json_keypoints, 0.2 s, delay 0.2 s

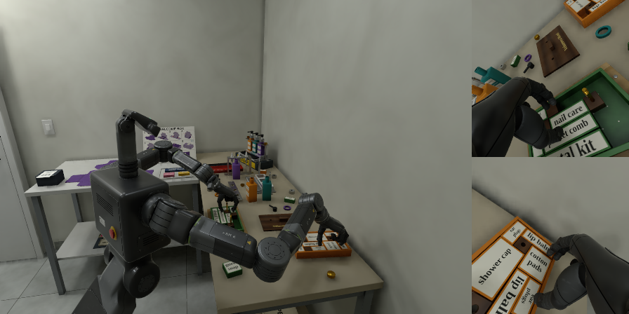R 563 -523 60, 1 0 -100, 78 -62 1, 68, tips 15 5 124, 24 88 125, 6 89 125, -10 40 66, -21 39 60. L 447 -51 71, 0 -1 -100, -82 57 -1, 38, tips 15 -20 124, 24 -73 126, 6 -73 126, -10 -41 66, -21 -39 60. Base. Camera -330 -857 719, 68 66 -32, 69 -72 0
{"right": {"points": [561.4, -523.0, 180.4, 528.3, -495.6, 60.0, 597.3, -550.4, 60.8], "thumb": [14.9, 5.1, 124.4], "index": [24.2, 87.9, 125.3], "middle": [5.8, 88.6, 125.2], "ring": [-9.7, 40.2, 65.8], "little": [-21.3, 38.8, 59.6]}, "left": {"points": [447.0, -49.9, 191.3, 423.4, -34.2, 71.1, 471.3, -67.3, 71.5], "thumb": [14.9, -19.8, 124.2], "index": [23.8, -73.0, 125.6], "middle": [6.3, -73.1, 125.5], "ring": [-9.5, -40.7, 66.3], "little": [-21.0, -39.3, 59.7]}, "base": [0.0, 0.0, 0.000]}

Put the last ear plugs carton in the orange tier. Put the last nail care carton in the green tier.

{"right": {"points": [550.1, -520.4, 182.6, 517.3, -494.8, 62.2, 585.6, -545.8, 63.0], "thumb": [14.8, 7.7, 124.4], "index": [24.1, 85.0, 125.3], "middle": [5.8, 85.5, 125.2], "ring": [-9.8, 40.3, 66.0], "little": [-21.1, 38.8, 59.6]}, "left": {"points": [449.6, -42.4, 200.0, 425.2, -26.2, 79.7, 475.4, -60.5, 80.3], "thumb": [14.8, -17.4, 124.2], "index": [23.8, -76.0, 125.6], "middle": [6.3, -76.1, 125.5], "little": [-20.8, -39.3, 59.8]}}
